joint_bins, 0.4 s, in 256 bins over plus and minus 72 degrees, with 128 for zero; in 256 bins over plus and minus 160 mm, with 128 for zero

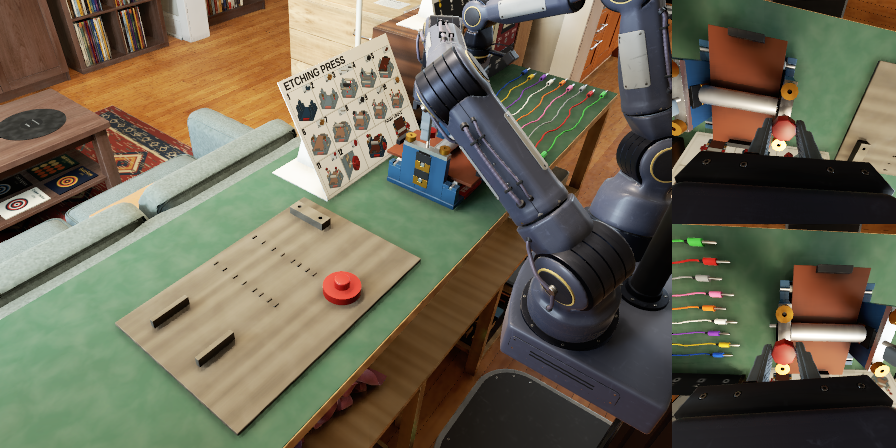R joints -34 32 -44 87 2 67 167, 497 -237 176, 0 0 -100, -12 99 0, 32. L joints -16 55 39 68 -45 85 -117, 495 -67 176, -1 0 -100, -10 100 0, 32. Torso joints 529. Base. Camera -12 892 773, 49 -60 -64, -77 -64 1

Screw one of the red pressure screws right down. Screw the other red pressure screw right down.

128 128 128 128 128 128 128 109 128 128 128 128 128 128 129 109 128 128 128 128
